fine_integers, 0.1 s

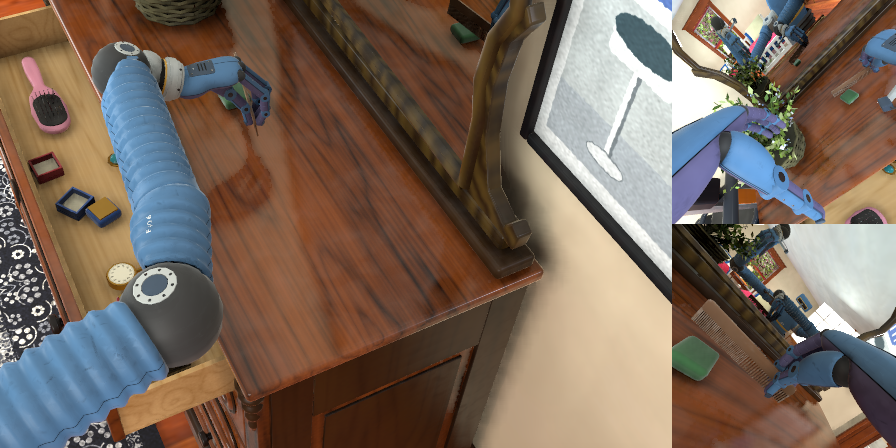R 844 268 61, 51 -18 -84, 84 -11 53, 2, tips 15 27 144, 23 44 142, 6 45 140, -11 46 138. L 677 565 249, 0 0 -100, -100 0 0, 116, tips 15 27 139, 23 -111 142, 6 -111 142, -11 -112 137. Camera 440 -726 1058, 32 56 -77, 89 -46 4
84401,26797,6063,20055,16979,3890,207,1491,2723,14420,2288,4375,14167,575,4485,14025,-1064,4553,13772,67729,56477,24942,22196,-22192,-16,11620,1506,2678,13883,2306,-11092,14216,603,-11081,14210,-1055,-11151,13746

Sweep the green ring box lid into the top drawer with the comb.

87271,27434,5890,19992,16983,4066,0,1554,4331,14323,1946,3130,13520,583,4118,13838,-1041,4318,13674,67784,56472,25015,22205,-22206,-2,11620,1506,2678,13883,2306,-11092,14216,603,-11081,14210,-1055,-11151,13746
